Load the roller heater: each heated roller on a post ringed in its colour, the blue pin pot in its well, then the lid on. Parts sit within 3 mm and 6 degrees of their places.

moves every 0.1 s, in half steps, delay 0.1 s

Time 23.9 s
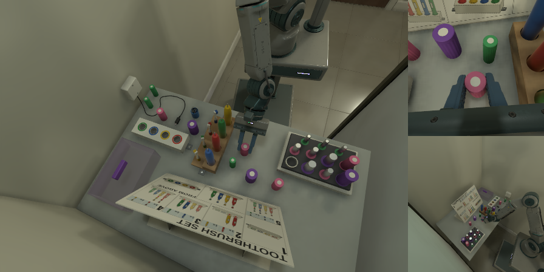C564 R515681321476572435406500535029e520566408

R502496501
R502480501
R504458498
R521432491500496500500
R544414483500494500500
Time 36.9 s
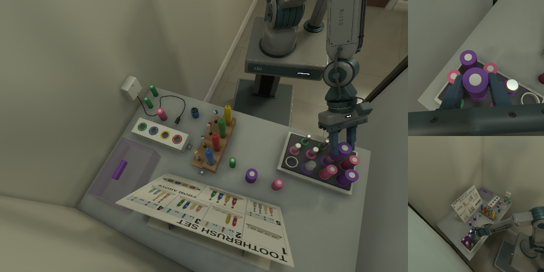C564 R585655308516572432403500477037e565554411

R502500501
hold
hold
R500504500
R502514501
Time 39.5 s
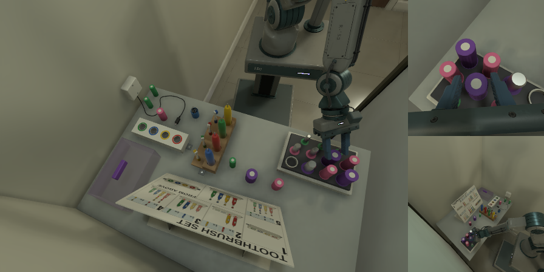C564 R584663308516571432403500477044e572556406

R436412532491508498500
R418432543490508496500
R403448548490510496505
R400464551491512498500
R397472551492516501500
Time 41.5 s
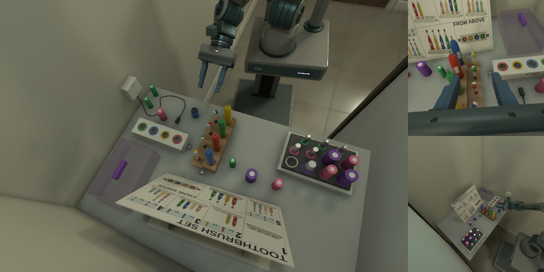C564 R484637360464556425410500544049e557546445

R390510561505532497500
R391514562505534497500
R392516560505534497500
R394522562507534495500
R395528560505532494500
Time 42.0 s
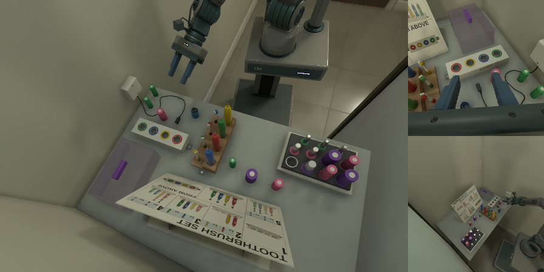C564 R456640376446560441426500568049e548547437

R398536560505532494500
R401544560505532494500e433526461
R406556556507532492500
R416568552505532491500
R433584540505528491500
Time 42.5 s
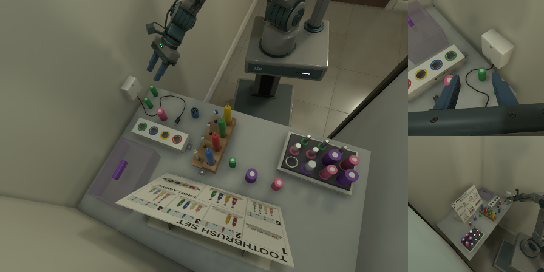C564 R430650391436566461448500586049e532553427

R451592532505526491500
R472578520505520494500
R489554509503514497500
R500524500501506498500
hold
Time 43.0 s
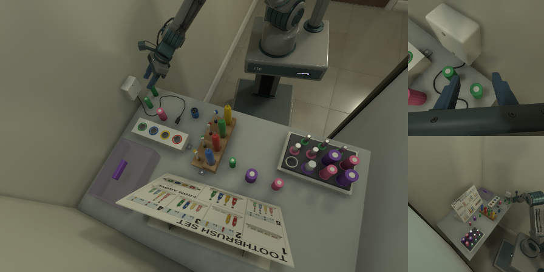C564 R419669399434572476466500594049e518565414

R500500500
hold
R500502500
R500508500
R500520500
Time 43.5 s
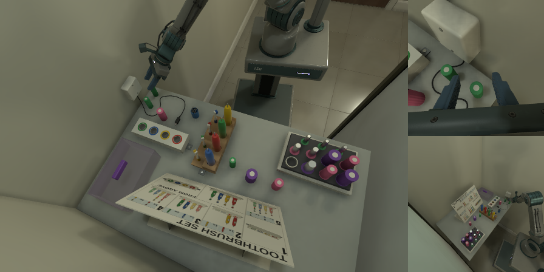C564 R419671399435572477467500594049e518565413

R500538497
R500546500
R501540498
R500526500
R500512500
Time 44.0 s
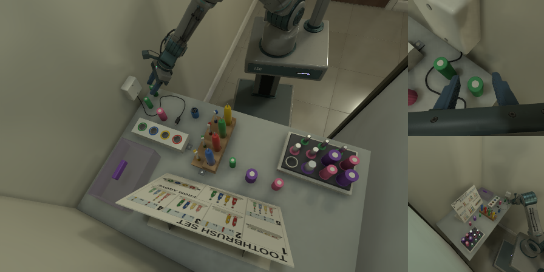C564 R419679398435572477467500594049e515571406

hold
hold
hold
R500500500500500500463
hold
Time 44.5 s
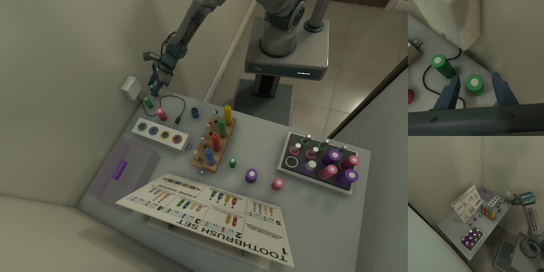C564 R419681398435572477467500594049e514572404

hold
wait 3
R500496500
R500480500
R503458497500498503500
R509424492498492509500
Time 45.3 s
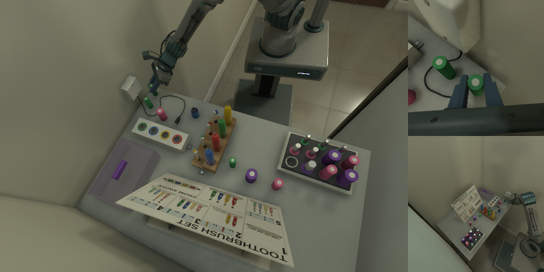C564 R419678398435572477467500594022e515571405

R520400486494486513500
R537392479493484515500
R552398471493482515500
R568410461494482513500
R579420457494482510500
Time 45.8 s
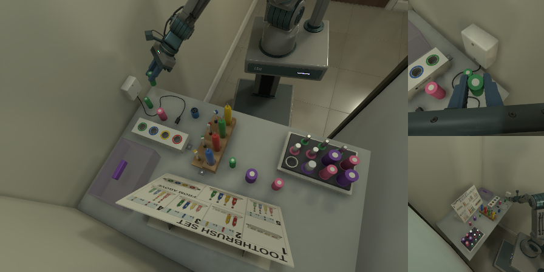C564 R428654393430563465455500589022e530558416

R589432455495480509500
R594442452495478509500
R600452449495476506500
R601458447497476503500
R604464447499476502500
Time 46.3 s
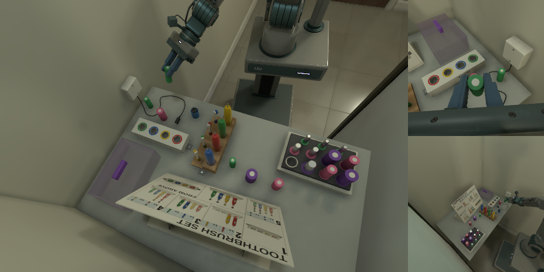C564 R452638381434556450439500579022e550548433

R607470447500476500500
R610476447498474499500
R611480445500474497500
R611482445503474497500e531500543
R612486446505472497500e532502530
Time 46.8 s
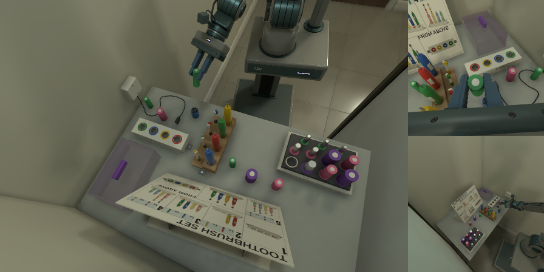C564 R479631367447556436423500564022e559546453

R612488446505472497500e523502528
R612492446504472495500e506504529
R612494446504472495500e496502526
R615494446505472497500
R615496446507474495500
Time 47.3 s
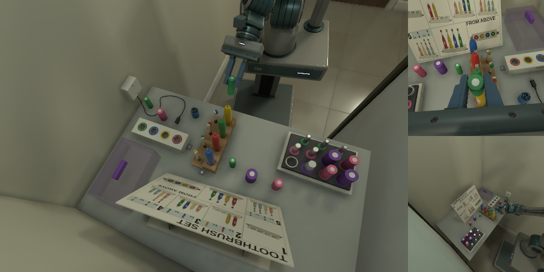C564 R508629354465560428410500544022e564546461

R614496448508474497500
R613498449507474498500e482500490
R613498449507474498500e489498480
R614502451505474497500e489498470
R613504449507474498500e491496461
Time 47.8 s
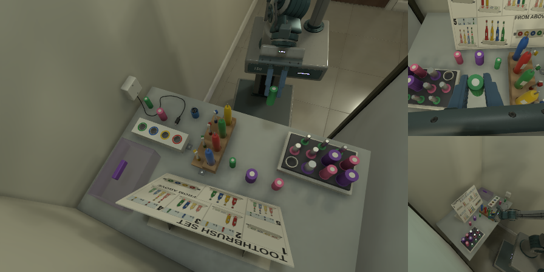C564 R537628341482565426403500523022e560546460

R611508451507474498500e498496453
R613510452506474500500
R611514451504476498500
R610518452504478498500
R609528454504478498500
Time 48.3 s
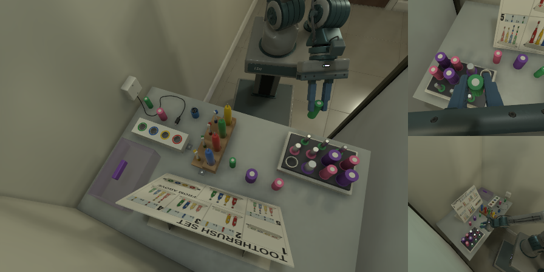C564 R565630328499570428400500501022e560546447

R605536456503478500500
R600548457503480500500
R591562459503482500500
R574580469500484500500
R555588479500486500500
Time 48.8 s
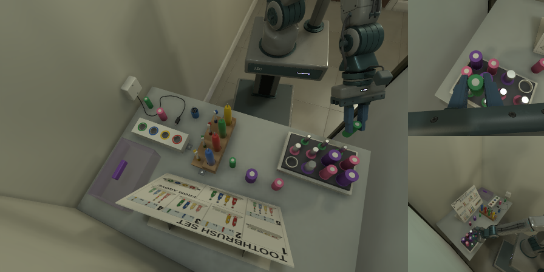C564 R591642317512572432401500483022e570548428

R530576489501488498500e520522438
R511552496501492498500e516516461
R504530501e510508479
Re505504491
hold
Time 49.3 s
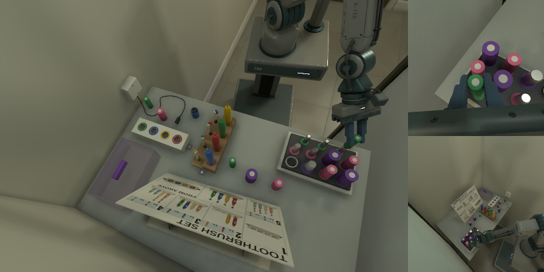C564 R597657314517572433403500476022e575553415

hold
R500508503
R500518503
R499522502
R500524500
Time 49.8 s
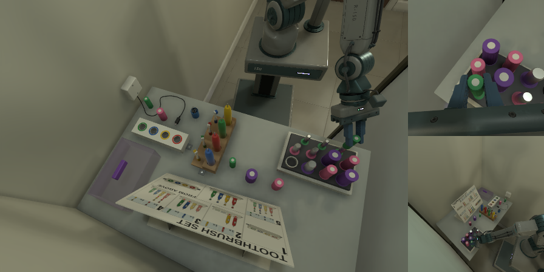C564 R596659315517572433403500476022e576553414

R499530502
R500538500
R499546502
R499546502e536522473
R499534502
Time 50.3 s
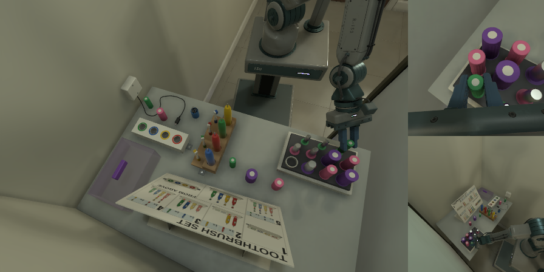C564 R596668314517572433403501476022e581556408

R499520502
hold
R499502502
hold
hold
R499500502500500500510
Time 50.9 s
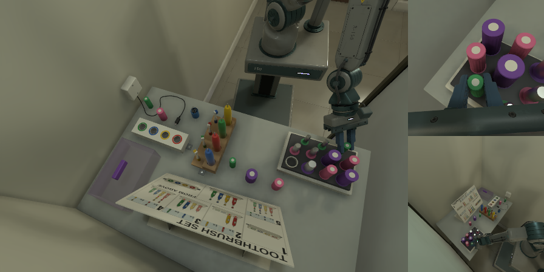C564 R597672314517572433403501476022e585559406

R499500502500500500507
R500500500
hold
R501490498
R500474500
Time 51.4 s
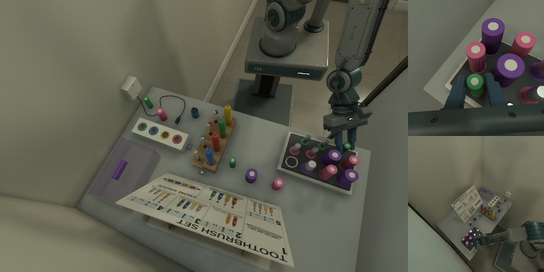C564 R596672315517572433403500476029e585559406

R497456500
R494440498500502500500
R474440493500506500500
R444452486500510500500
R413474478500514500500
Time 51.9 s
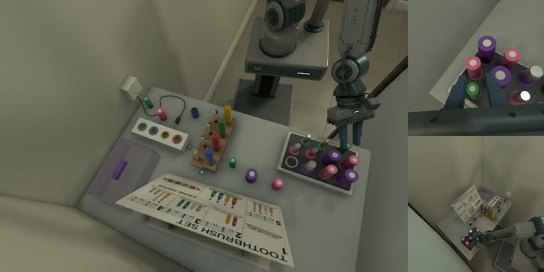C564 R593660314515572432402500479029e579554413

R396490474500516500500
R390500474500518500535
R389502473500522500500
R389504473500524500500
R389504473500524500500
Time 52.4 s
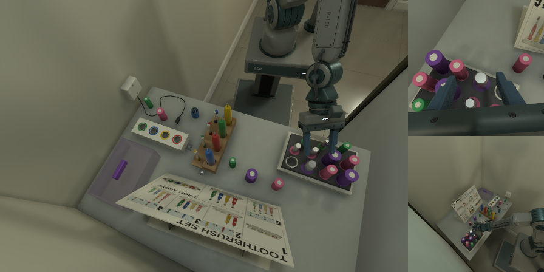C564 R566658307503572431400500495064e568554410

R388504474500524500500
R386504473500522500500
R388506474500522500500
R388510474500522500500
R396522476500520500500
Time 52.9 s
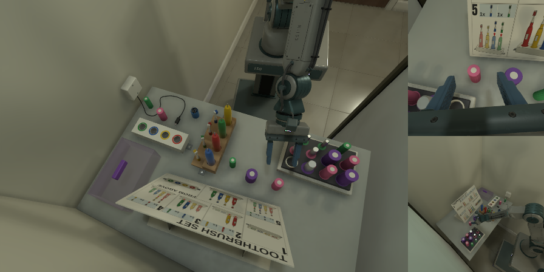C564 R537659300490572431401500515064e558557404

R403536477500518500500
R425544483499514502500
R455542490499510502500
R484528497
R496512499
